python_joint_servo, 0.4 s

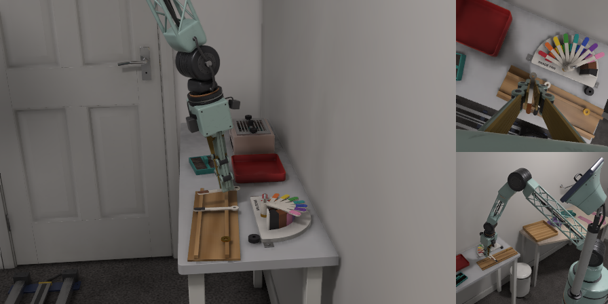R joints -23 52 104 -8 14 16, 804 313 75, 19 4 -98, 24 -97 1, 10. Torso joints 220. Base. Camera 723 -995 649, 6 93 -35, 100 -8 -2
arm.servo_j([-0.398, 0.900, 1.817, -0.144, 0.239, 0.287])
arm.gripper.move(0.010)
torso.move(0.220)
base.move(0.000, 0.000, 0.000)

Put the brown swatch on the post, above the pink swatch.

arm.servo_j([-0.348, 0.889, 1.779, 0.103, 0.305, -0.285])
arm.gripper.move(0.008)
